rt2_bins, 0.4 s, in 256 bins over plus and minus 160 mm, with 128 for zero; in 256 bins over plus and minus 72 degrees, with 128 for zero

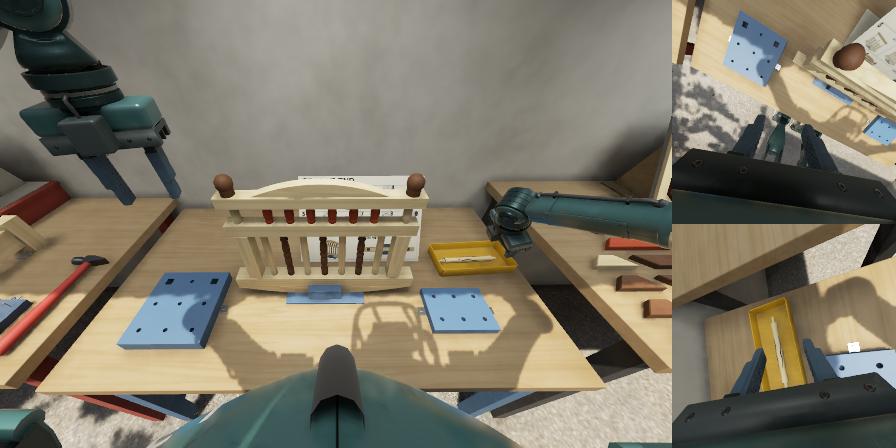R 549 -473 177, 27 -44 -85, -96 -7 -27, 52. L 391 277 455, 1 0 -100, 28 -96 0, 52. Base. Head 0 42. Camera 113 0 640, 75 0 -66, 0 -100 0

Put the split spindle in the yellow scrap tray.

0 126 128 129 128 128 128 134 128 128 128 128 128 128 135 128 128 128 128 128
